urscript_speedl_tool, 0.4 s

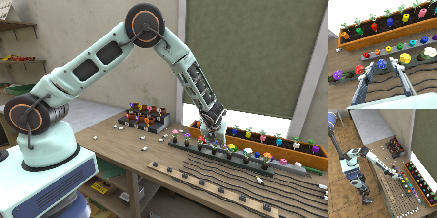R 253 425 662, 30 80 53, 87 0 -49, 51. Base. Camera 516, 0 35 94, 100 1 0

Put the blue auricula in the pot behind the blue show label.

speedl(in_tool([-0.008, 0.001, 0.011, 0.00, 0.00, 0.00]), a=5)
rq_move(161)
set_base([0.000, 0.000, 0.000])
